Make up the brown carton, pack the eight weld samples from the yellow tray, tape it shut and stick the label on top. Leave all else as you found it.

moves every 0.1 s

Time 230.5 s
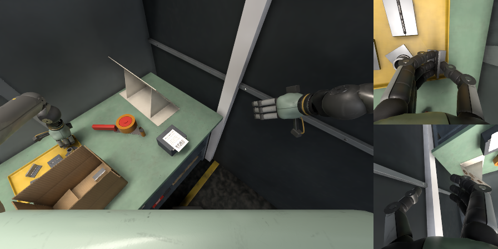C555 R571606342475576561406495467059t500460645i523537646m500537646r477538646e642566249 L335680347468595497435481573009t500517645i523492647m500491647r477492646e372578285 E500555

Lm500506499r500504500
Lt500487495i500506497m500506497r500504498
Lt500479491i500509495m500508496r500507496
Lt500484493i500506496m500505497r500506496
L500494499t500483492i500508496m500507496r500508496
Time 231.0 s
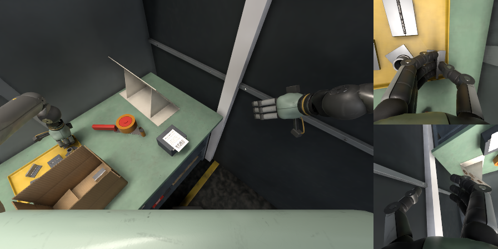C555 R571606342475576561406495467059t500460645i523537646m500537646r477538646e642566249 L335679347468595496435481573001t500513644i523496646m500495646r477494646e372578285 E500555

L500486499t500480490i500510495m500509495r500510495
L501474497t500479489i500511494m500511494r500511494
L504461493501499499500t500478488i500513494m500512494r500513494
L508456485502499497500t500476486i500514492m500514493r500515492
L514458476503499495500t500473484i500516491m500515492r500516492
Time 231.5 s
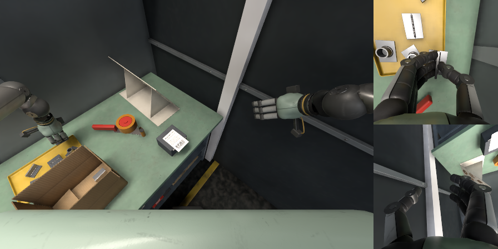C555 R571606341475576560406495467059t500460645i523537646m500537646r477538646e642566249 L337663343471596499434481572000t500512643i523495646m500495645r477494645e365571277 E500555

L518462469504498495500t500473483m500516491r500517491
L519463467504498495500t500472483i500517491m500517491
L520462467504498494500
L520463468503498494500
L520462468503498494500
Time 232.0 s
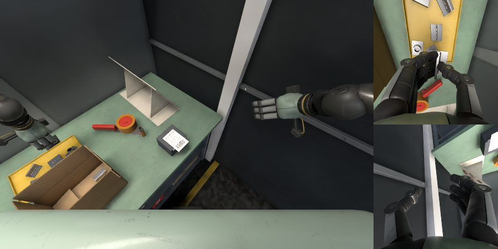C555 R572606342475576560406495467059t500460645i523537646m500537646r477538646e642566249 L348643326479598505430482569000t500511643i523496646m500495645r477494645e355558255 E500555

L519463468504498494500
L519463468504498494500
L520465467503498493500
L522470466502498494500
L523478463500498494500e503476465
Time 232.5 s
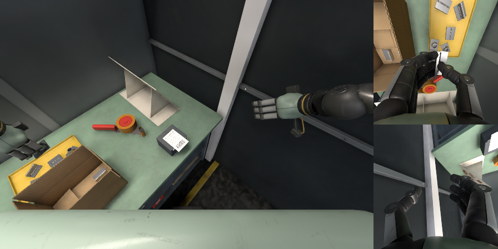C555 R572606342475576560406495467059t500460645i523537646m500537646r477538646e642566250 L359625309489599511426485565000t500511643i523496646m500495645r477494645e353546233 E500555

L525487461499498495500e506471468
L526495459497498495500e508467471
L528498456496498495500e512462475
L528499456496498495500e514463477
L527505458496498496500t500473484r500518491
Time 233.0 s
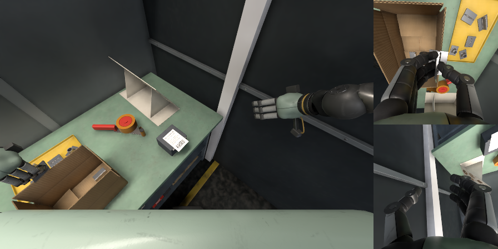C555 R571606342475576560406495467059t500460645i523537646m500537646r477538646e642567250 L372624286496600505422494563000t500511643i523496646m500495645r477494645e358527218 E500555

L525514461494498498500
L521525467494499499500
L515536475495499500500
L510543484495499502500
L504546493493500505500
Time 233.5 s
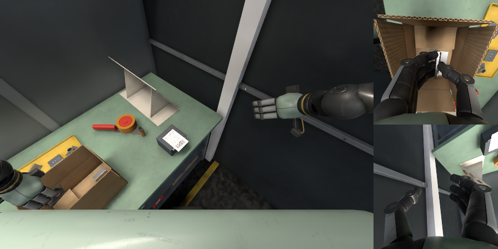C555 R572606342475576560406495467059t500460645i523537646m500537646r477538646e642567250 L381642273495600494421499561000t500511643i523496646m500495645r477495646e357528221 E500555

L499549500491500507500
L496548504490500507500
L493548507492500506500
L490548508496500504500
L491542506
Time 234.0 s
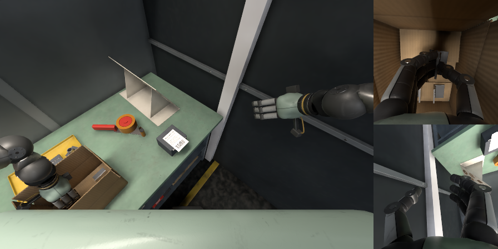C555 R571606342475576560406495467059t500460645i523537646m500537646r477538646e642566249 L377669275486597481421500561000t500511643i523496646m500495645r477495646e353554241 E500555

L495534502
L499523500
L501513499
L501506500
hold
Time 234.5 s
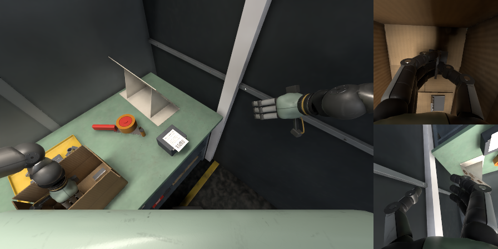C555 R571606342475576560406495467059t500460645i523537646m500537646r477538646e642566250 L376679276485597481421500561000t500511643i523496645m500495645r477494646e353561245 E500555

L500500499
Lt500474485i500517491r500519490
hold
Lt500486494i500509496m500509496r500510496
Lt500499500i500501500m500500501r500500501
Lt500501500i500499500m500499500r500499500
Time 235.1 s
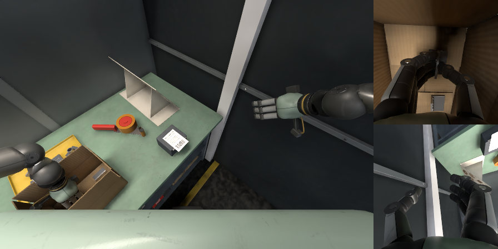C555 R571606342475576560406495467059t500460645i523537646m500537646r477538646e642566250 L376679276485597481421500561000t500513644i523495646m500495646r477494647e353561245 E500555

hold
Lt500500499i500499499m500499499r500499499
L500500499t500500499i500499499
Lt500504499i500494500m500495500r500495499
Lt500510500i500487501m500488501r500489500
Lt500511501r500489501
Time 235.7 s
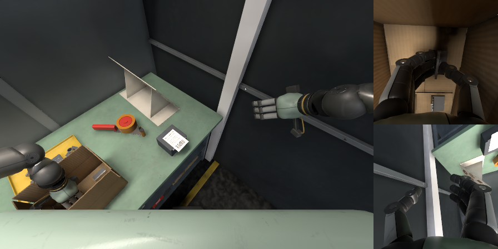C555 R571606342475576561406495467059t500460645i523537646m500537646r477538646e642566250 L376679276485597481421500561015t500519643i523486646m500486646r477486646e353561245 E500555

Lt500507501i500491501
Lt500502501m500496500
Lt500499501m500498500r500498500
L501492499t500498501
L501479499
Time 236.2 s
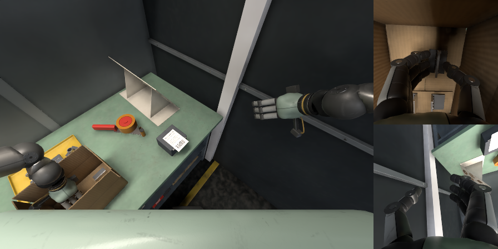C555 R572606342475576560406495467059t500460645i523537646m500537646r477538646e642566250 L377676276485597481421500561025t500523645i523480646m500481646r477480647e353560245 E500555

L504467496
L510459491
L513454489502500499500
L510452490505500496500
L505451493508500493500e506450459
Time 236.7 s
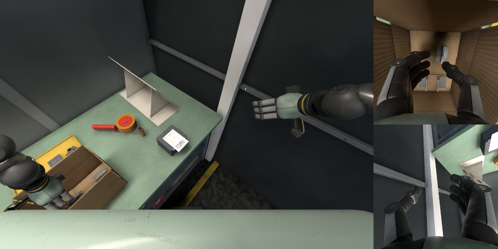C555 R571606342475576560406495467059t500460645i523537646m500537646r477538646e642566249 L381653272489598487421499561024t500522645i523480647m500480646r477480646e353544236 E500555

L500451496510500492500
L496452499509500493500
L490453503507500495500
L484460507508499497500
L478469510512498498500
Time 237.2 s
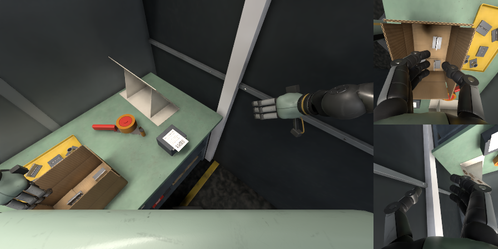C555 R571606342475576560406495467059t500460645i523537646m500537646r477538646e642567250 L376629275497600504421496561024t500522645i523480647m500480646r477480646e361521212 E500555

L471478512514495498500e519490461
L464486515515493499500
L459493518514491499500
L456497520513490498500
L456501521511489499500
